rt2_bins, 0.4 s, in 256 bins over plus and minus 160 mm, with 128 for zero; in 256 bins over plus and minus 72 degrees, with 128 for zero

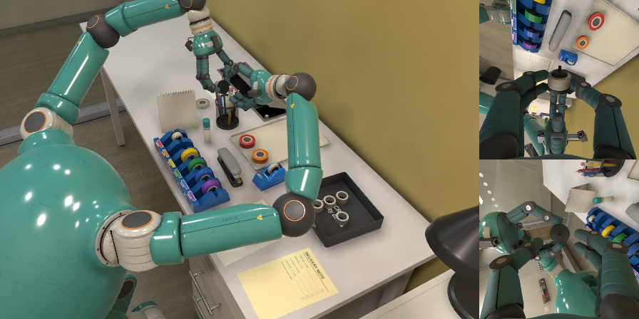R 542 -21 313, -11 91 -39, 3 -39 -92, 48, tips 0 -33 145, 12 32 147, -12 32 147. L 535 27 301, 3 -41 -91, 99 12 -2, 31, tips 0 24 146, 12 -24 146, -12 -25 147. Base. Camera -111 -808 985, 48 56 -68, 76 -65 0

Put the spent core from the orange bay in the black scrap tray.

0 125 144 121 129 129 128 159 128 128 128 128 128 128 128 128 128 128 128 128 128 128 128 223 128 128 128 128 128 128 128 128 128 128 128 128
